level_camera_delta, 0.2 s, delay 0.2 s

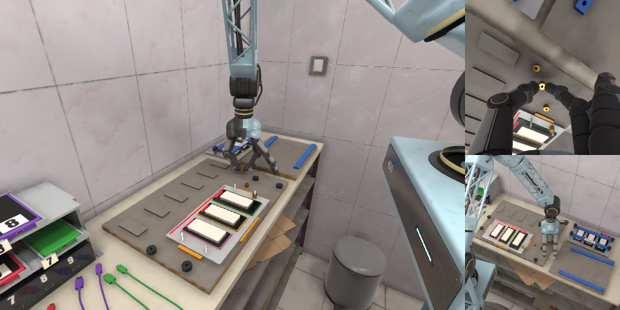R 38 392 735, 0 100 0, 100 0 -3, 9, tips 0 -18 176, 30 110 169, 0 14 178, -30 109 169. Camera 447, 0 43 90, 100 -1 0

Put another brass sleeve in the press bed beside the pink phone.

R485463467500464500491t500504498i500506495m500495497r500500500
